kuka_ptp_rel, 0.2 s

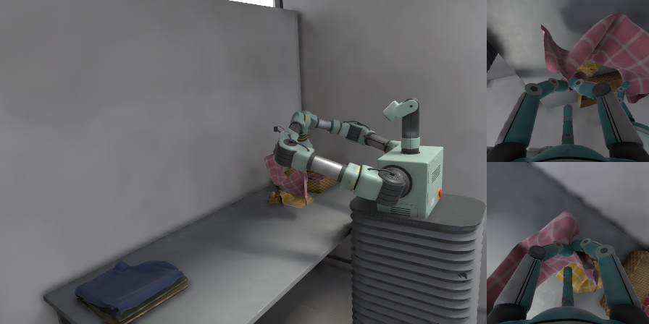R joints 104 26 -81 70 -117 82 -74, 710 -103 1070, 55 34 -76, 21 -94 -27, 33, tips 0 1 137, 10 10 146, -50 29 147. L joints 110 18 -81 91 -106 99 68, 509 -29 1058, 17 -33 -93, 93 38 3, 33, tips 0 9 147, 4 -6 142, -50 -29 147. Torso joints 252. Base. Camera -318 1409 1492, 62 -75 -24, -78 -62 -8

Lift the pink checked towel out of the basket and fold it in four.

R: GRIP(17.7)
L: GRIP(18.5)
